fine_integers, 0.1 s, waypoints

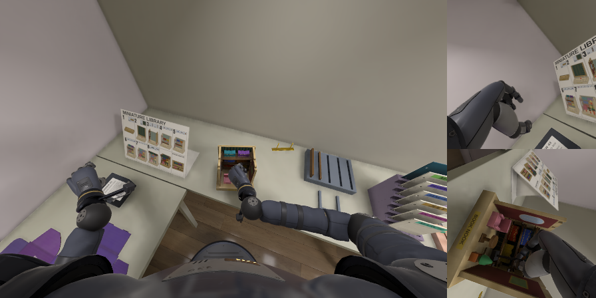R 472 -87 125, 77 -45 -45, 53 85 6, 0, tips 16 38 124, 17 54 126, 6 44 65, -10 42 57, -22 42 52. L 400 478 220, 54 45 -71, -54 -45 -71, 28, tips 14 -18 124, 15 -76 126, 6 -44 74, -10 -40 66, -21 -39 60. Base. Head 0 52. Camera 125 0 723, 61 0 -79, 0 -100 0
47234,-8676,12463,6017,19630,-2867,0,1575,3826,12415,1684,5395,12555,606,4450,6466,-1015,4198,5718,-2191,4157,5238,39991,47796,21989,-21726,10172,-4192,2751,1441,-1758,12437,1487,-7635,12569,628,-4383,7380,-991,-4032,6592,-2121,-3880,5986,0,0,0,26,9091

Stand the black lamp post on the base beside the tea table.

47234,-8676,12263,6090,19635,-2872,69,1710,4515,12212,1747,4812,12287,605,4446,6449,-1048,4140,5769,-2091,4017,5297,39984,47728,22040,-21701,10238,-4292,2666,1448,-1756,12438,1528,-7590,12570,627,-4398,7346,-995,-4041,6594,-2170,-3965,5932,-1,0,8,32,9090
